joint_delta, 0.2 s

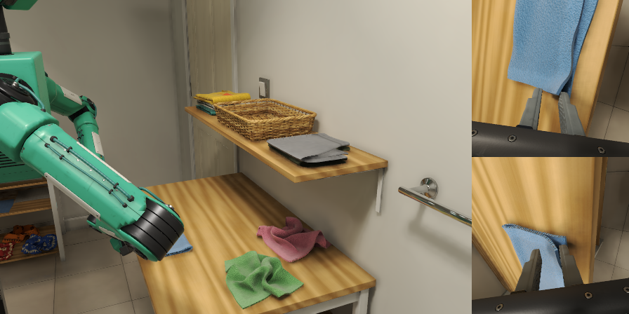R joints 50 33 -114 122 -7 -73 20, 379 -52 37, 60 27 -76, -78 -1 -62, 25. L joints 48 58 -112 128 -12 -60 16, 383 216 39, 60 -18 -78, -79 0 -61, 23. Torso joints 720. Base. Camera 228 -1192 679, 34 89 -30, 93 -37 -2

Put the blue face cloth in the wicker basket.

R509507513525574504491505 L525513495525589509467507 B500500500
